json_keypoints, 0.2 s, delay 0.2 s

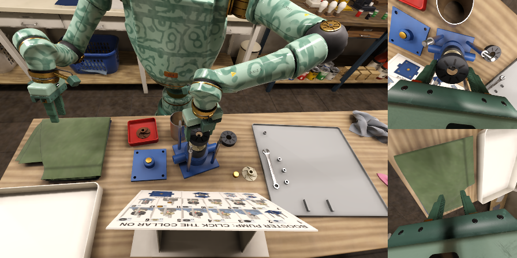R 445 -315 172, 34 -2 -94, 91 25 33, 38. L 425 156 164, -1 0 -100, -49 87 0, 71. Base. Camera 770 148 660, -59 -2 -81, -14 99 8
{"right": {"points": [404.4, -312.7, 284.5, 418.9, -322.6, 162.3, 471.9, -308.4, 181.2]}, "left": {"points": [425.3, 156.1, 283.5, 402.1, 195.8, 163.7, 447.0, 116.6, 163.3]}, "base": [0.0, 0.0, 0.000]}

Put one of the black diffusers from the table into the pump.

{"right": {"points": [404.3, -312.6, 284.5, 418.8, -322.6, 162.2, 471.8, -308.3, 181.1]}, "left": {"points": [424.6, 156.2, 259.9, 403.9, 191.6, 140.1, 443.8, 121.1, 139.8]}}
